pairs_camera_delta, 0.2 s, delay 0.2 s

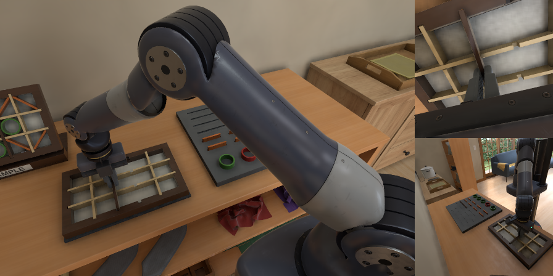R -270 125 691, 0 73 68, 91 -28 30, 6. Base. Camera 605, 0 -73 -68

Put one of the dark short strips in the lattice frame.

position x=+1 y=+3 z=+0 rotation rx=-0.1 ry=-0.1 rz=+0.0 grip=-6 | base forward=+0 left=+0 turn_left=+0.0
